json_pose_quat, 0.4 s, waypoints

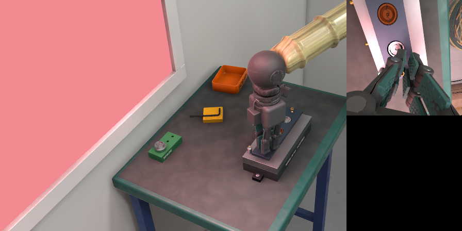R 677 76 891, 0 -1 -100, -95 30 0, 8. Camera 120 808 1746, 61 -48 -62, -69 -71 -13
{"arm": {"position": [0.677, 0.076, 0.891], "rotation": [0.002, 0.591, -0.807, 0.003], "gripper": 0.008}}

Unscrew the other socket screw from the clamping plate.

{"arm": {"position": [0.690, 0.078, 0.890], "rotation": [0.002, 0.869, -0.494, 0.003], "gripper": 0.000}}
